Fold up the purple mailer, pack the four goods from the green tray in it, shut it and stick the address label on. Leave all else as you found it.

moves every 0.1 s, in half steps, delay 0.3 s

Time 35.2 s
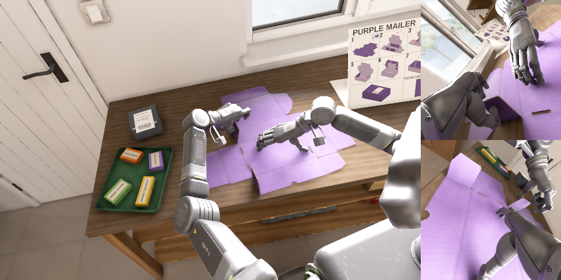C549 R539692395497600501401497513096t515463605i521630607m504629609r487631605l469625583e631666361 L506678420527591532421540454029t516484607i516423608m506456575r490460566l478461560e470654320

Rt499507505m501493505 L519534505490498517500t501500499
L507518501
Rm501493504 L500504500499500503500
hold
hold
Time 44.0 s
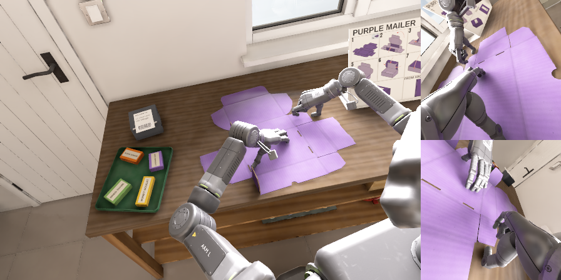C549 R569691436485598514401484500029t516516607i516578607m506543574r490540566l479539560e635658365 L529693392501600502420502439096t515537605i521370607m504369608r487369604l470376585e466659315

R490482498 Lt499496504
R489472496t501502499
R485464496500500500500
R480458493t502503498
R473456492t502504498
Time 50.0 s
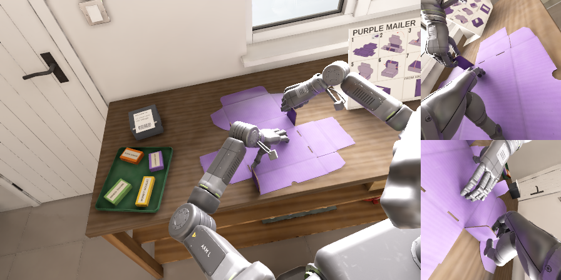C549 R554678435491590542402500478000t518534607i519555609m506543572r490540566l479539560e631653369 L529693392502600502421502439096t515537605i521370607m504369608r487369604l470376585e466659315

Rt501510494i502487494m500500497r500500497l500500497
Rt502517488i504482488l501500497
Rt503519487i504483487m500500497r500500497
R499500498t503520487i504482487m500500497r500500497l501501498
Ri504482487m500500497l501501498 Lm501512505
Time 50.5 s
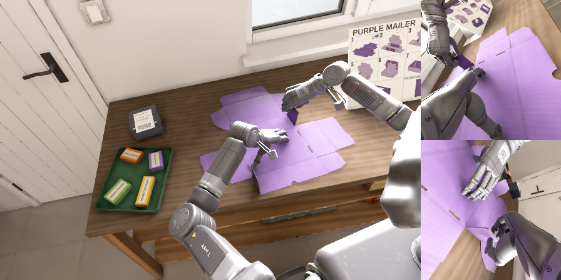C549 R555679435491591541402500478000t518536606i520551607m506544573r490540565l478539559e631653368 L529693392502600502421502439096t515537605i521370607m504369608r487369604l470376585e466659315

Rm500500497r500500497l500500498
Rm500500497r500500497l500500498
R502496495
R505490482m500500497r500501497l500501498 Lm501512506
R508482468
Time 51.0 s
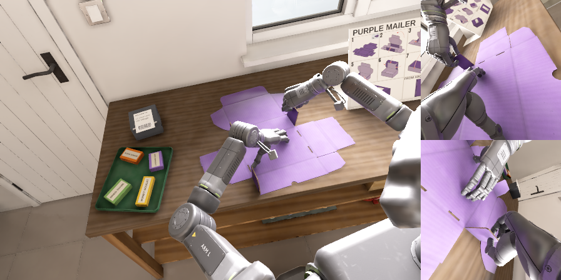C549 R554679435491591541402500478000t517537606i519551607m506544568r490540561l479540555e631653368 L529693392502600502421502439096t515537605i521370607m504369608r487369604l470376585e466658315

R513478453
R514478442i504482485m500501498r500501499l500501498
R515484435e549504483
R515494433t503522485i505480483r500501499
R513508434 Lm496511506
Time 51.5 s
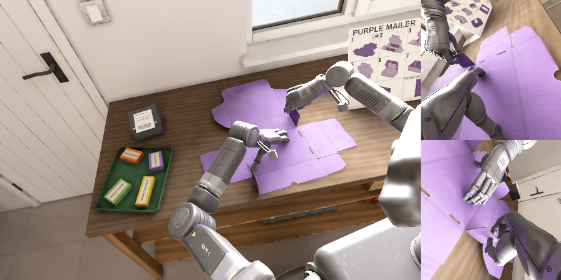C549 R556677430491591541402500478000t518537606i519551608m506544564r490541557l478541552e635654367 L529693392502600502420502440096t514537605i521370607m507370608r487369604l470376585e466658315

R512522436 Lt500494505
R511536439t504521486r499501499 Lm495510506
R511546445 Lt501494505m495510506
R509546459 Lm494509506
R506538473 Lm494509506
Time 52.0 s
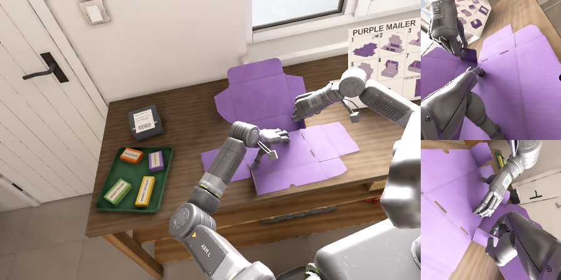C549 R560675416490590542402500479000t517537606i519551608m506545563r490542556l478541551e646656362 L529693391502600502420503440096t514537605i521370607m508371608r487369604l470376585e466659315

R502526490 Lt502494505m494509506
hold
R499512503 Lt503494505
Lm495508505
R498510505t502517490i504483486
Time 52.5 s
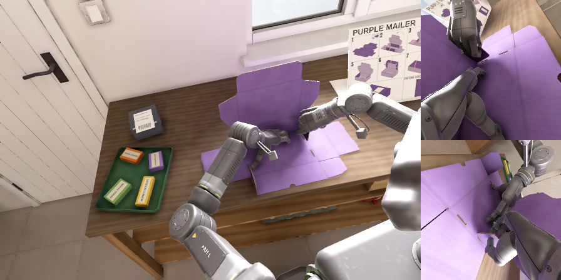C549 R562682407490590542402500478000t517537606i519551608m506545563r490543556l478542551e652659357 L529693391502600502420503441096t513537606i521370607m505371609r487369604l470376585e466659315

R496498515t501507497i502493496 Lt504494505m494507504
R492484527t500499500i500500501
R489474540i499501500
R486472548t498499499i496502500 Lm495507503
R486474548t500498500i499503500 Lm495506503
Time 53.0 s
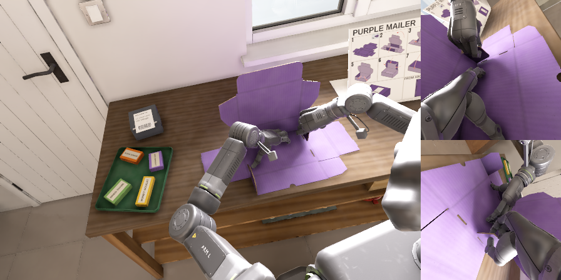C549 R562681407491590542402500478000t518537606i520551608m506545563r490543556l478542551e652659358 L529692391502600502419503441096t513536606i521370607m504371609r487369604l470376585e466659315

R487480540t500495500i499506500m500500501r500500501l500500501 Lt504494505
R492488527t500488501i498513500m500499506r500499504l500499504
R496492515500502500500t499486501i497517499l501497504 Lm496506504
R505490487493504499500t498483502i497519499m500500506r500498506l500499504 Lm496505504
R517486458486506497500t498489501m500500506r500500504l500500502
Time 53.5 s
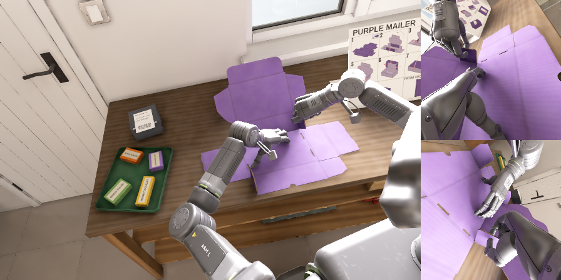C549 R559675417491591541402500478001t517534606i519554609m506545563r490543556l478542551e645656363 L529693391502600502419503441096t515537606i521370607m503371608r487369604l470376585e466659315

R533486429475508498500t498496500r500501504l501500502 Lm496505503
R546494410469508498500t500500499m500499504r500500502l501500502 Lt502495504
R559512405467508503500i500501500r500500502 Lm496505503
R565532409468508507500m500500501l500500502
R569544413470508511500r500499501
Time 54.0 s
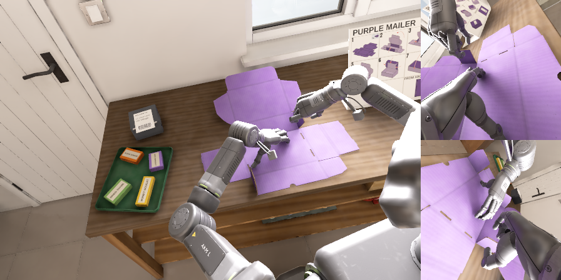C549 R562673412493594533402500482031t515515608i516577608m506544572r490541563l478540556e647654363 L529693392502600502419502441096t516537606i521370607m503370608r487369604l470376585e466659315

R568548416471506513500r500499501
R559542429474506511500l501500501 Lm498504503
R545534443480504509500
R525520467486502504500r500500501e535482470 Lt502495504
Lm499504504
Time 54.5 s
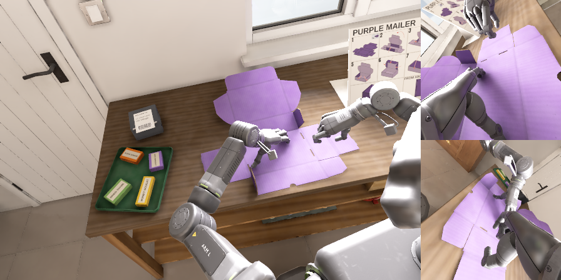C549 R578680389488599509401489489030t516516607i516577607m506544574r490541565l478540558e667656348 L529693392501600502420502441096t515537606i521370607m503370608r487369604l470376585e466659315

hold
R498500501500500500500
hold
Lm499504503
R497502499
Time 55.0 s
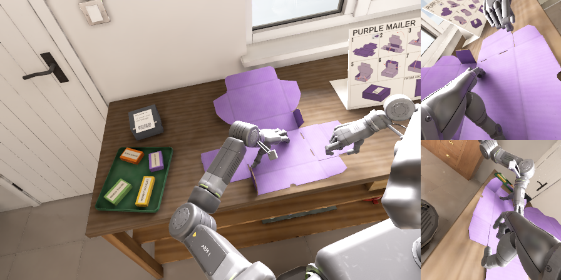C549 R584685381485599499401485493030t516516607i516577608m506544574r490540566l479540559e675653341 L529693392501600502420502440096t515536606i521370607m503370608r487369604l470376585e466658315

R498508494500502500500 Lt502496503
R495516489500504500500
R496522485500506500500 Lm499504503
R495524483500508500500
R497522484 Lt501497503
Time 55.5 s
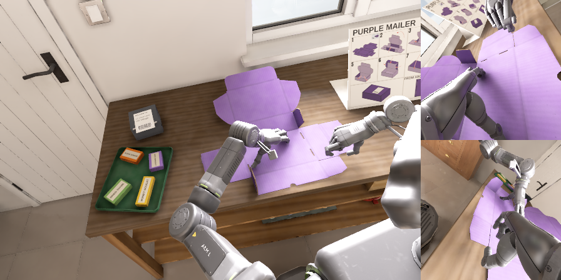C549 R584686380485599499401484493030t516516607i516577608m506544574r490540566l479540559e676653340 L529693392501600502420502440096t515536606i521370607m503370608r487369604l470376585e466658315

R494514487500504500500 Lm500504503
R489506494
R483502496
R481500497
R484496498t500501500
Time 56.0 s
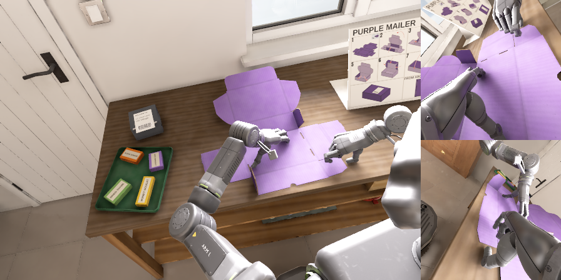C549 R583691377484599500401484498030t516516607i516577607m506544574r490540566l479540559e678653337 L529693392501600502420502440096t515536606i521370607m503370608r487369604l470376585e466658315

R488492498
R490484498 Lt501497502m500503503
R488474498 Lt502497503
R486464497t500503498
R479458496t500504498
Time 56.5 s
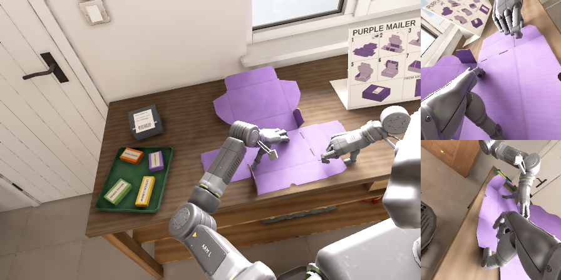C549 R581691376485599500401485498031t516514608i516577608m506544574r490540566l479540559e676655338 L529693392501600502420502440096t515537606i521370607m504370608r487369604l470376585e466659315

R474456496
R467458495t500504498
R477466497t499504498
R498478501t499504498
R524498505499500503500 Lt504497503m500503503
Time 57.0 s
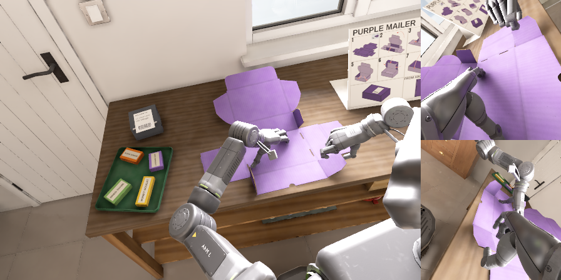C549 R578682375485599500401485498031t517515607i516577608m506544574r490540566l479540559e674654341 L529693392501600502420502440096t514537606i521370607m504370608r487369604l470376585e465659315

R541526509499500509500t500499500 Lm500503503
R541548509499500513500t500497501
R526556504500500515500
R504544498499502513500
R479524492500500511500
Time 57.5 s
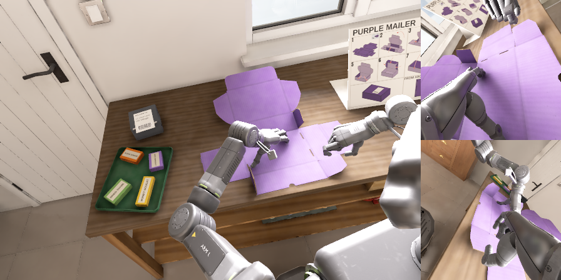C549 R581682376481598500402481498027t516519606i516577607m506544574r490540566l479540559e676652340 L529693392501600502420502440096t514537606i521370607m504370608r487369604l470376585e466658315

R465498489500500515500
R462472488499500529500 Lt504497503
R462456488499500533500
R456452489501500522500
R443456490
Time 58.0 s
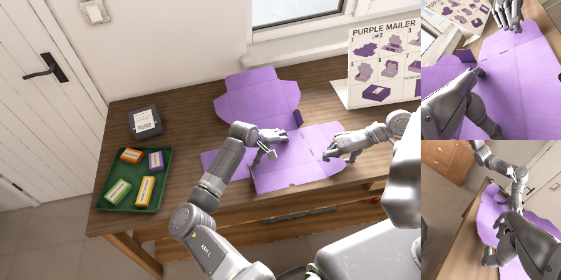C549 R579688375468595499405468498029t516517607i516577607m506544574r490540566l479540559e679655334 L529693392501600502420502440096t514537606i521370607m504370608r487369604l470376585e466658315

R432464490
R427480488500500496500 Lt505497503
R424498485501500487500
R426518486500500476500
R429536487500500465500 Lt505497502
